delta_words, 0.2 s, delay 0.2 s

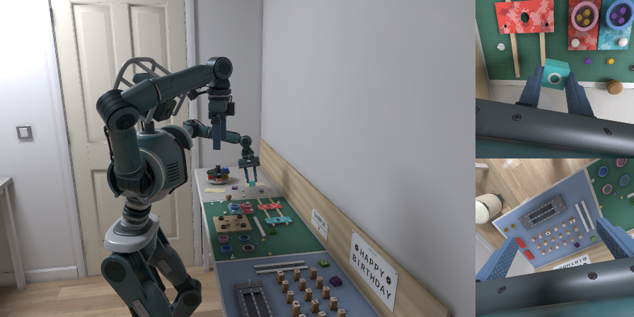R -53 238 1024, 0 100 0, 9 0 100, 110. L 74 625 1764, 15 97 -19, -98 17 7, 31. Base. Camera 1551, 0 27 96, 100 0 0

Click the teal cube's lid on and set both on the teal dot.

R near 1 tipaway 0 L near 1 tipaway 0 close 31 B466551607
